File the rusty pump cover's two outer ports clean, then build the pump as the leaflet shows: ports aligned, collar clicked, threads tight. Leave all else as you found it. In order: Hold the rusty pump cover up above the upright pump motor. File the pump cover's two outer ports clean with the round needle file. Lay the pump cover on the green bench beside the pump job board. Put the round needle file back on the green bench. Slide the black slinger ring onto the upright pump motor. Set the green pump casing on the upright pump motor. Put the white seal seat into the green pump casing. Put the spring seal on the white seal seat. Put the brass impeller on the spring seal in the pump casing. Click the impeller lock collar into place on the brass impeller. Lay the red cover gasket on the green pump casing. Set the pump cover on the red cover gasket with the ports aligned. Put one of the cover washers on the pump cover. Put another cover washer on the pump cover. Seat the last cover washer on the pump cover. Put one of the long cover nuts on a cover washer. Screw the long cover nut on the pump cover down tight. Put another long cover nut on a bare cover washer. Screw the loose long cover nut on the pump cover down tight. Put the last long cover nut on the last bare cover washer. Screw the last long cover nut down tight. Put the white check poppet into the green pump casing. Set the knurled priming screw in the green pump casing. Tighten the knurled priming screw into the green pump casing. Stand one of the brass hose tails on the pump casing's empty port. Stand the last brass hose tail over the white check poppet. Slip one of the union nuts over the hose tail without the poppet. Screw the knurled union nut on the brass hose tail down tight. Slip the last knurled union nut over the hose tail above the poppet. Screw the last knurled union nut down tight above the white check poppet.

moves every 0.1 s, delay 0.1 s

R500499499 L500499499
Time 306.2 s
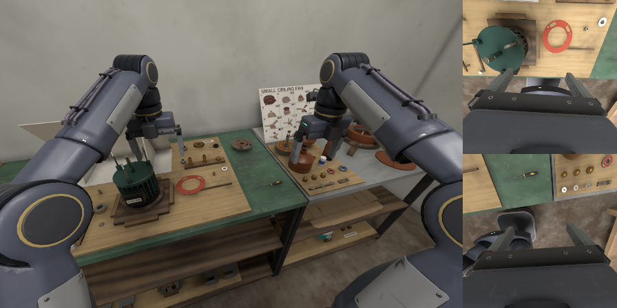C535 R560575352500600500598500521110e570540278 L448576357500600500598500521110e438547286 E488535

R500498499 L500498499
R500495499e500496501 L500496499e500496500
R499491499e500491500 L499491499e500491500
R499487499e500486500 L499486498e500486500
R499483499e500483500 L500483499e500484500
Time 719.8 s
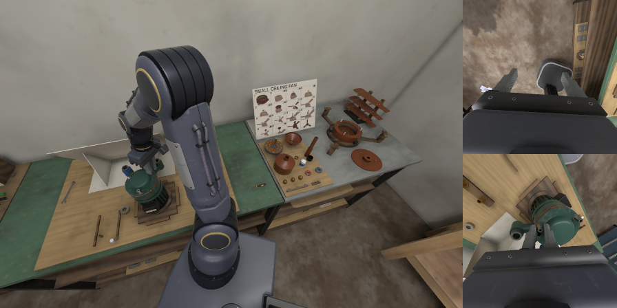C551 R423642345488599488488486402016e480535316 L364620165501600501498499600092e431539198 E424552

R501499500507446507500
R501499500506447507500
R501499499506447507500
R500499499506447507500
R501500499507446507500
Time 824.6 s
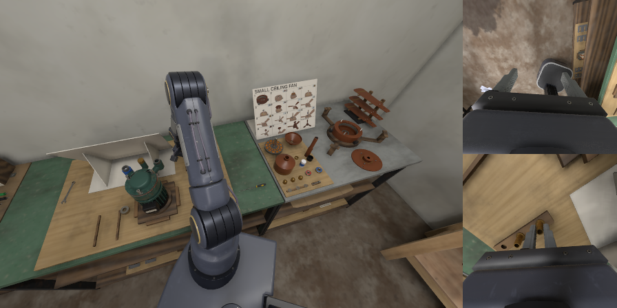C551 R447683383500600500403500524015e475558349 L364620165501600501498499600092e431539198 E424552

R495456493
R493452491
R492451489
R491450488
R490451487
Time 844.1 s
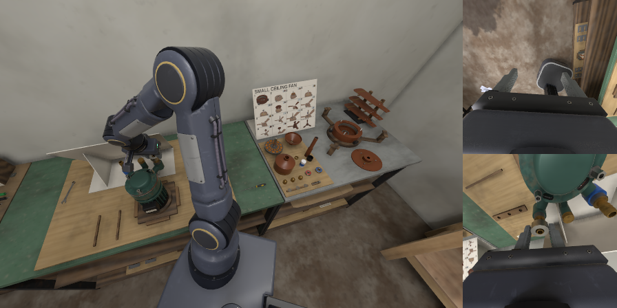C551 R423640360499594534400500498036e483537322 L364620165501600501498499600092e430539198 E424552

R502512500
R502508500
R501506499
R501504499
hold
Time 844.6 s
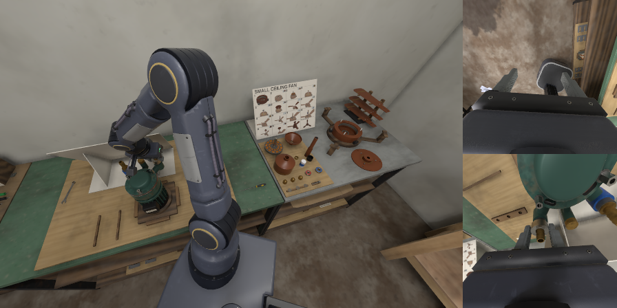C551 R423644360499594534400500498036e481538323 L364620165501600501498499600092e430539199 E424552

hold
R501503500500500499510
R501503500500500499509
hold
hold
R501500499497500500500
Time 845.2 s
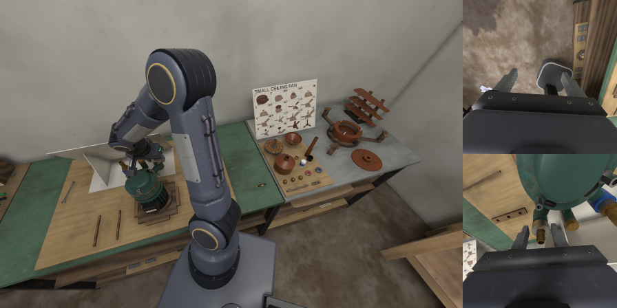C551 R423645360500594533400501498045e480538323 L364620165501600501498499600092e431539198 E424552

R501500498491500500500
R501501499486500500500
R502501499484500500500
R502501498484500500500
R501500498485500500500
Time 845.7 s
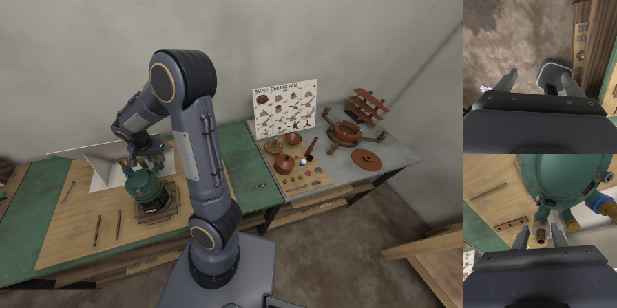C551 R424646359500599511400500498045e480540326 L364620165501600501498499600092e431539198 E424552

R501500499488493500500
R501499499494480500500
R501499499498472500500
R501499499500468500500
R501500499500475500500
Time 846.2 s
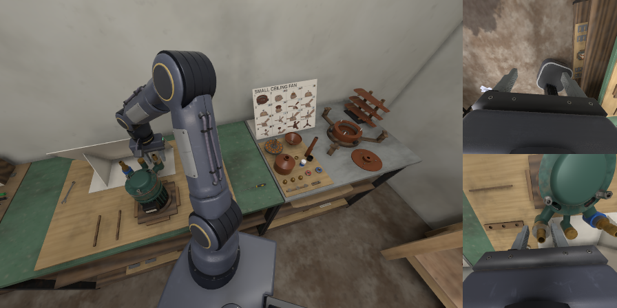C551 R424646359500600500410500457045e480541329 L364620165501600501498499600092e431539198 E424552

R501500500500488500500
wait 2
R501499499500500500460
R501499499500500500460
R501499499500500500460
hold
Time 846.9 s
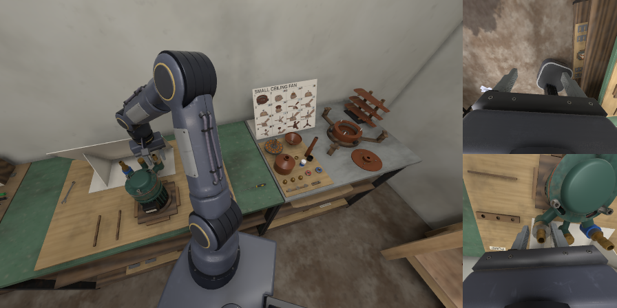C551 R423646359500600499412500452040e480541330 L364620165501600501498499600092e431539198 E424552

R503499501501501500490
R503499501501501500490
R503499500500512499490
R503499500500532499500
R503499501500547500500
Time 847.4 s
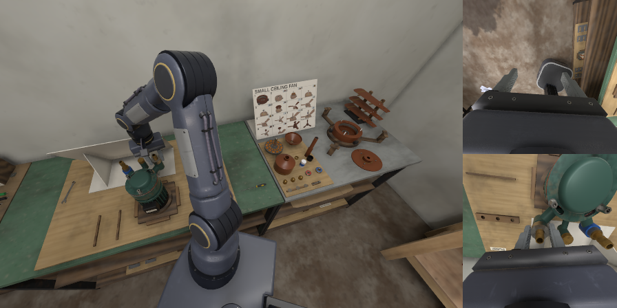C551 R423646359500600500407500464036e480541329 L364620165501600501498499600092e431538198 E424552

R503499501500553499500
R503499501500553499500
R504499501500553500500
R504499501500554499500
R504499501500553499500
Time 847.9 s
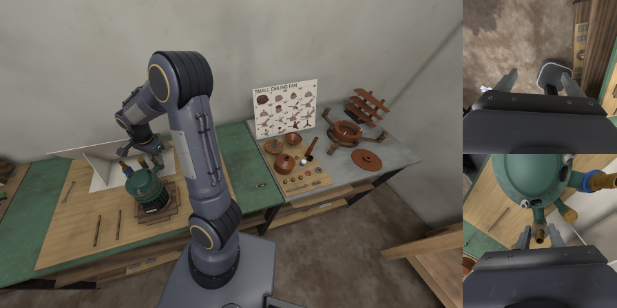C551 R423646359499600500417499555036e478540327 L364620165501600501498499600092e431538198 E424552

R505499500500553499500
R505499500500554499500
R505499500500555499500
R505499500499554499500
R505499499499553500500
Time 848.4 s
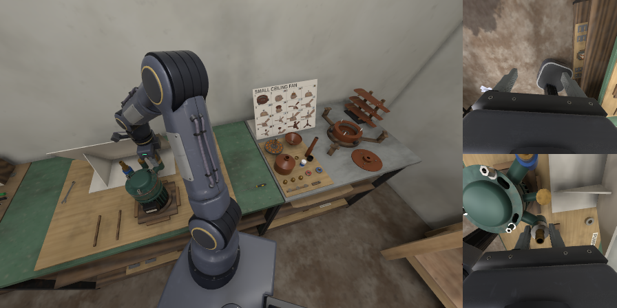C551 R423646359499600500498500600036e476540325 L364620165501600501498499600092e431538198 E424552

R505499499499553500500
R505499499499554499500
R505498499499553499500
R505498498499553499500
R505498498499553499500
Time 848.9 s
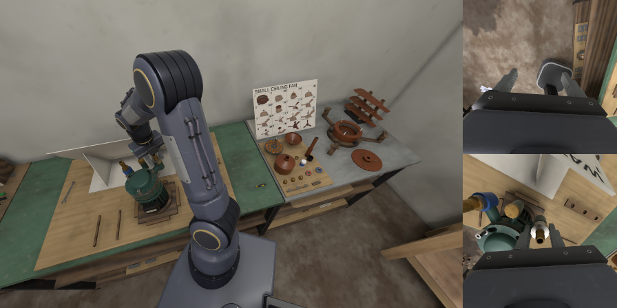C551 R423646359499600501582500558036e474539322 L364620165501600501498499600092e431538198 E424552

R504498498499553500500
R504498498499553500500
R504498498499554500500
R504498498499554500500
R503498498499554500500e491499490
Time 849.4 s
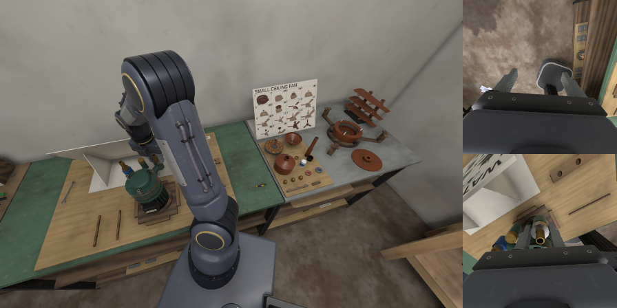C551 R423646359500600500594500466036e471538319 L364620165501600501498499600092e431538198 E424552

R503498498500553500500
R503498498500552500500
R503498498500554500500
R502498498500553500500
R502498499500553500500
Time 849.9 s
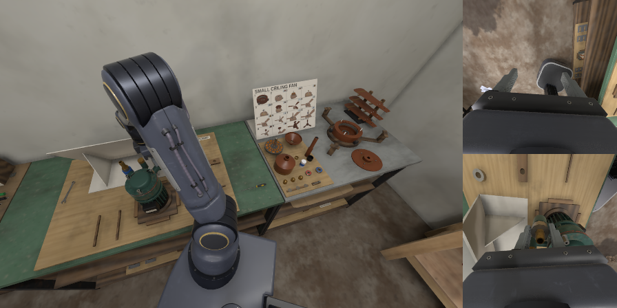C551 R424646359500600500516500401036e465538314 L364620165501600501498499600092e431538198 E424552

R502498499500542500500
R502498499500522500500
hold
hold
R502498500500500500510
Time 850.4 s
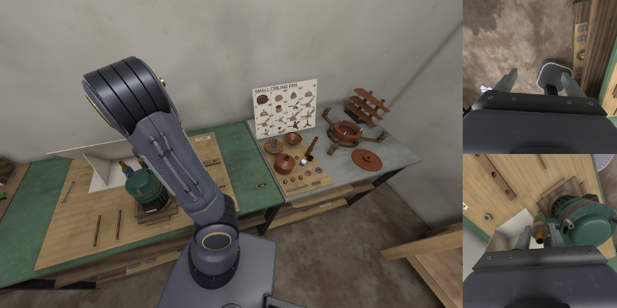C551 R423646359500600500478500402036e463538311 L364620165501600501498499600092e431538198 E424552

R502498500500500500509
hold
hold
R501498499500497500500
R501499499500479500500
R501500499500459500500
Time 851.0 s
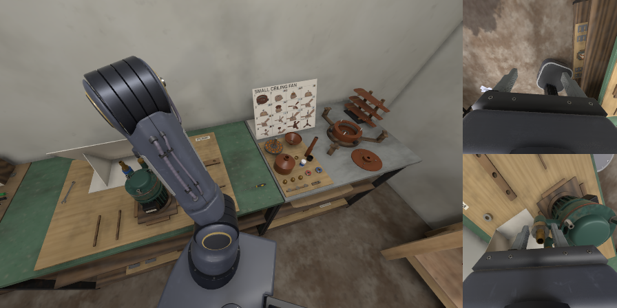C551 R424645359500600500483500401045e464538312 L364620165501600501498499600092e431539198 E424552

R501500500500450500500
R501499500500448500500
R501499500500447500500
R501499500500448500500
R501499499500447500500
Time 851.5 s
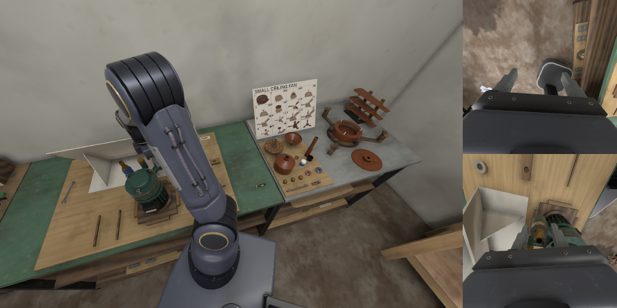C551 R424646359500600500569500428045e469538318 L364620165501600501498499600092e431539198 E424552

R501499499500448500500
R501499500500447500500
R501499500500449500500
R501499500500449500500
R501500499500447500500
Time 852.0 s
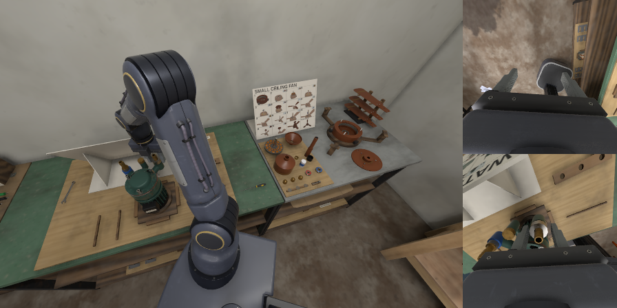C551 R424645359500600500597500525045e473539321 L364620165501600501498499600092e431539198 E424552

R501500499500447500500
R501499499500448500500
R501499500500447500500
R501499500500447500500
R501499500500449500500
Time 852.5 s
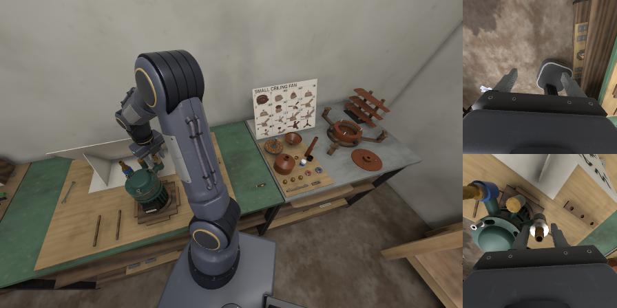C551 R424646359500600500543500590045e476539324 L364620165501600501498499600092e431539198 E424552

R501499499500447500500
R501499499500447500500
R501499499500448500500
R501499500500448500500
R501500500500448500500
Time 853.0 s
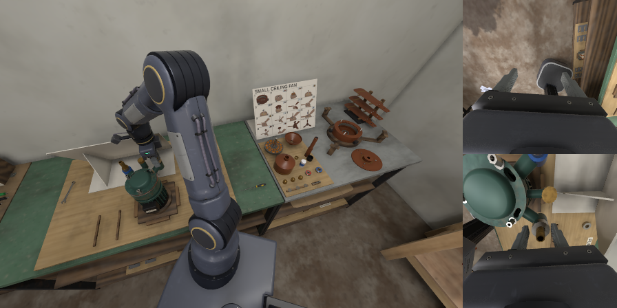C551 R424645359500600500449500586045e478540327 L364620165501600501498499600092e431539198 E424552

R501500499500448500500
R501500499500447500500
R501499500500448500500
R501499500500451500500
R501499499500470501500
